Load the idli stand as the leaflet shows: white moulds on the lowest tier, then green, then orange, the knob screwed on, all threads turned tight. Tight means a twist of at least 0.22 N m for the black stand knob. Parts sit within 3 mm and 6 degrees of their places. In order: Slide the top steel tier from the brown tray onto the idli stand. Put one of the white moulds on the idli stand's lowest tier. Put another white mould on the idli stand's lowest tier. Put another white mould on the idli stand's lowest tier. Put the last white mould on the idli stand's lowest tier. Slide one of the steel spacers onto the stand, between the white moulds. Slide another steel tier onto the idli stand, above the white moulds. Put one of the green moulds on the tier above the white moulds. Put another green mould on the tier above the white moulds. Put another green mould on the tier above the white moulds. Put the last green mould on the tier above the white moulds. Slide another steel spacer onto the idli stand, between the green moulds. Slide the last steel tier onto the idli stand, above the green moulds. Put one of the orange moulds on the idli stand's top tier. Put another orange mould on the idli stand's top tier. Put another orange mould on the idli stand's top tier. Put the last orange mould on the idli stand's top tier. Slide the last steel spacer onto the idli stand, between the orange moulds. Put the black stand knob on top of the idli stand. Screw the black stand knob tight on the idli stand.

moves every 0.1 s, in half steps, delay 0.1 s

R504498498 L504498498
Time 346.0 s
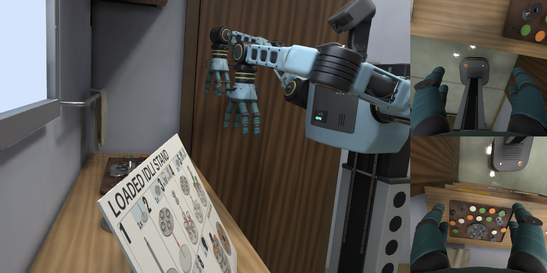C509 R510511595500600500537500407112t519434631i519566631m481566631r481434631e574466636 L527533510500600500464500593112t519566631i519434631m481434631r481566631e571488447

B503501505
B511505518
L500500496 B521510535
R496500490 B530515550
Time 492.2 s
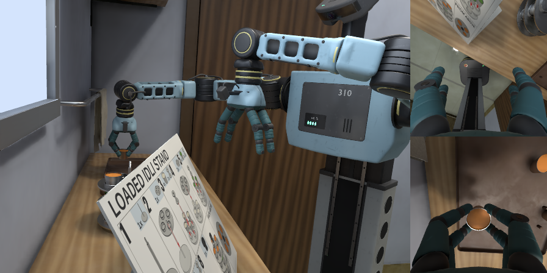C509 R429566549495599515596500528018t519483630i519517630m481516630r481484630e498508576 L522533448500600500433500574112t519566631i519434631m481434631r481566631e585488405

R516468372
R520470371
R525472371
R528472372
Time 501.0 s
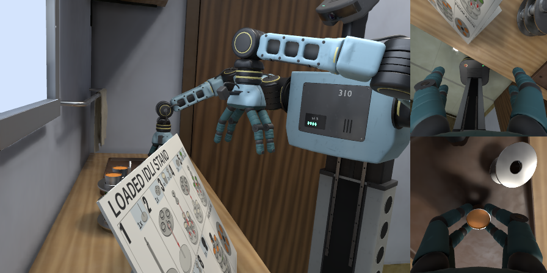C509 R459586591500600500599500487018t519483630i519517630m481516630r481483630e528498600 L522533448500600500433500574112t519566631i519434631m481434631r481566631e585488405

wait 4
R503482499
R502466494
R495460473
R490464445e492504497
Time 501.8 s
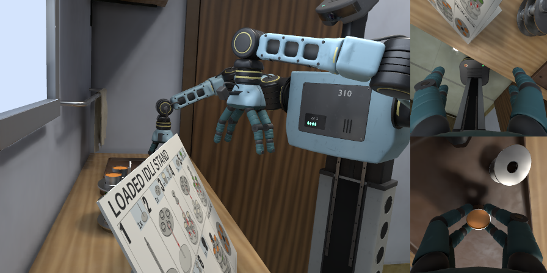C509 R459583591500600500599500487018t519483630i519516630m481516630r481483630e529497600 L522533448500600500433500574112t519566631i519434631m481434631r481566631e585488405

R483468411e475512491
R482468390500502500500
R482468377
R487468375
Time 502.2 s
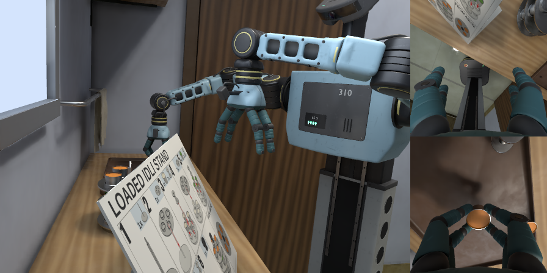C509 R456577573500600501599500486018t519483630i519516630m481516630r481483630e524498598 L522533448500600500433500574112t519566631i519434631m481434631r481566631e585488405

R492466374
R496464373
R501462373
R504462374498502499500
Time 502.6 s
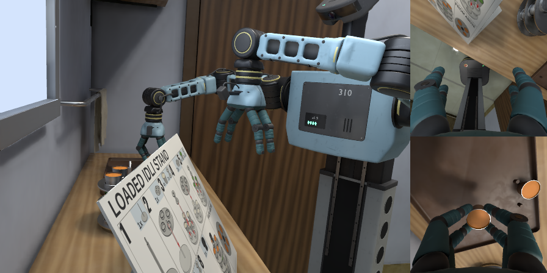C509 R454572553500600501599500486018t519483630i519516630m481516630r481483630e518500595 L522533448500600500433500574112t519566631i519434631m481434631r481566631e585488405

R506462375
R511462374
R513462375
R517462374
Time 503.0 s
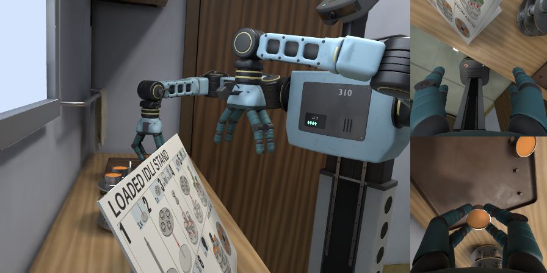C509 R455564528500600500599500485018t519483630i519516630m481516630r481483630e506505585 L522533448500600500433500574112t519566631i519434631m481434631r481566631e585488405

R519462375
R521464374
R521466374500502500500e444516412
R521470374e449512405
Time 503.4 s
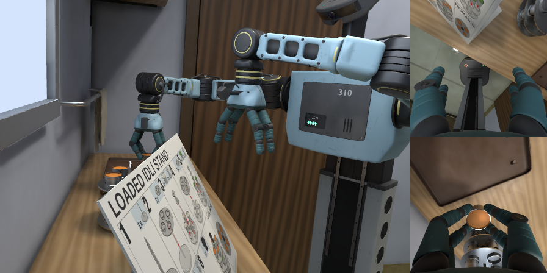C509 R458559509500600500599500484017t519483630i519516630m481516630r481483630e498508576 L522533448500600500433500574112t519566631i519434631m481434631r481566631e585488405

R522474372e454506401
R521478374
R518486377499502502500
R515496386
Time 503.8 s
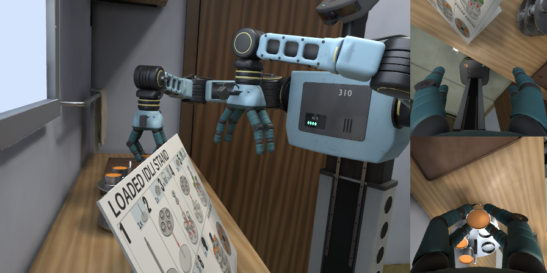C509 R461555484501600501599500483017t519483630i519516630m481516630r481483630e489510554 L522533448500600500433500574112t519566631i519434631m481434631r481566631e585488405

R512508413t500507498m499486494
R507514443
R506512472
R503506491
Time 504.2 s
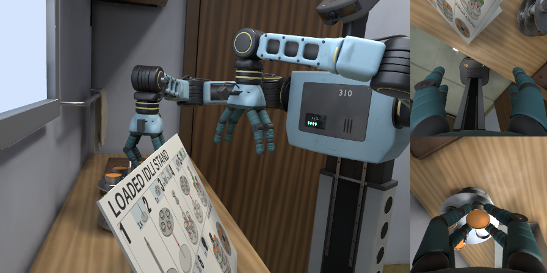C509 R462556471500600501598500483017t519483630i519516630m481516630r481483630e487511543 L522533448500600500433500574112t519566631i519434631m481434631r481566631e585488405

hold
hold
hold
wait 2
R504506501
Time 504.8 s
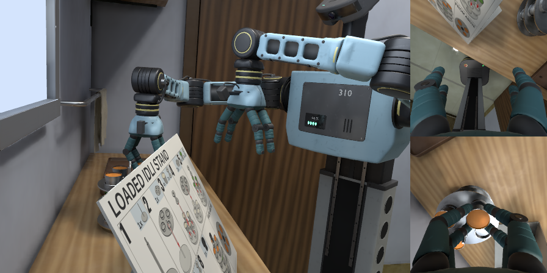C509 R462557471500600500598500483017t519483630i519516630m481516630r481483630e487511543 L522533448500600500433500574112t519566631i519434631m481434631r481566631e585488405

R504512499500502500500
R504518499
R503516499t500505498i500490496m500490496r500511496
R502512501t500502500i500497499m500497499r500504499
